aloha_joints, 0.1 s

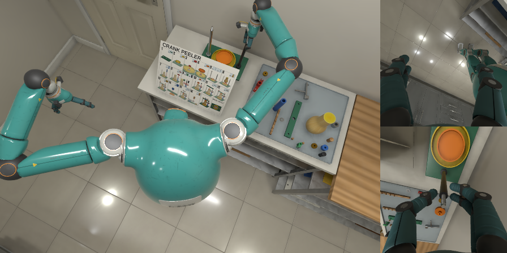R joints 107 76 -90 70 -72 93 -151, 530 -412 223, 0 0 -100, 97 -23 0, 23, tips 0 -21 145, 12 20 146, -12 20 146. L joints 106 127 -71 127 -60 104 -63, 232 430 278, 0 0 -100, 0 -100 0, 126, tips 0 75 145, 12 -74 147, -12 -74 147. Torso joints 477. Base. Camera -175 -42 1131, 30 -3 -95, -10 -100 0
[1.847, 2.218, -1.240, 2.218, -1.045, 1.815, -1.096, 1.00, 0.000, 0.075, 0.145, 0.012, -0.074, 0.147, -0.012, -0.074, 0.147, 1.867, 1.326, -1.566, 1.224, -1.255, 1.631, -2.630, 0.19, 0.000, -0.021, 0.145, 0.012, 0.020, 0.146, -0.012, 0.020, 0.146, 0.477, 0.000, 0.000, 0.000]

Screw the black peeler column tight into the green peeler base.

[1.846, 2.218, -1.241, 2.218, -1.046, 1.815, -1.096, 1.00, 0.000, 0.075, 0.145, 0.012, -0.074, 0.147, -0.012, -0.074, 0.147, 1.867, 1.326, -1.566, 1.224, -1.255, 1.631, -2.631, 0.13, 0.000, -0.017, 0.145, 0.012, 0.016, 0.146, -0.012, 0.016, 0.146, 0.477, 0.000, 0.000, 0.000]
